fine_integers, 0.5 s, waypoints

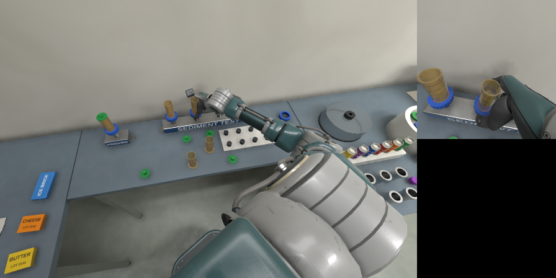R 565 -336 94, 27 33 -90, 78 -62 0, 54, tips 15 12 124, 24 81 125, 6 81 125, -10 40 65, -22 40 59. Base. Head -38 58. Camera 107 -48 710, 42 -33 -85, -62 -78 0
56457,-33581,9410,-26053,-12585,-5906,5412,1490,1197,12420,2360,8119,12545,617,8098,12502,-971,3971,6545,-2174,3962,5915,0,0,0,-6687,10040

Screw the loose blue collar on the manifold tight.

56444,-33723,9418,-26573,-11560,-6127,4730,1500,1163,12426,2363,7136,12549,618,7791,12521,-969,3968,6488,-2162,3963,5926,-8,-3,-1,-6680,10036
